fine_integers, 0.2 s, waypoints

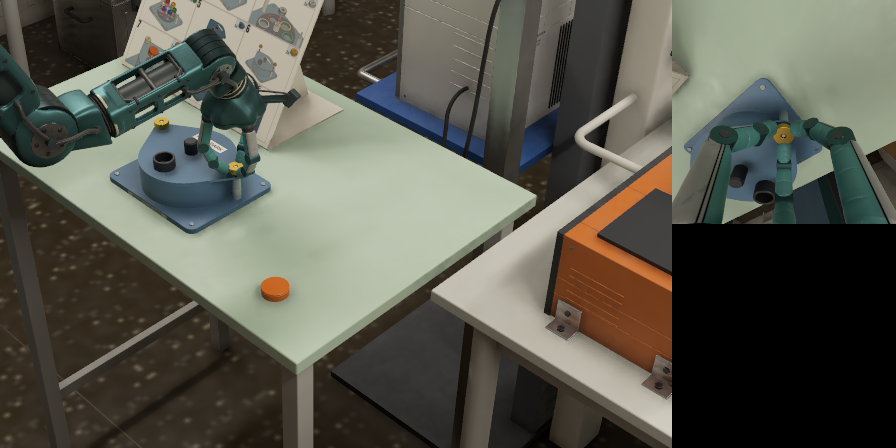R 540 75 955, -1 0 -100, -80 -60 0, 18, tips 0 -18 151, 15 8 151, -15 9 151. Base. Camera -88 -1269 1979, 41 68 -61, 86 -51 1
53951,7451,95470,28065,-14099,-120,1774,0,-1766,15096,1454,839,15095,-1478,854,15130,0,0,0

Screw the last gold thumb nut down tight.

53999,7548,95579,25675,-18096,31,390,0,-1216,14846,753,489,14746,-731,455,14731,2,0,-3
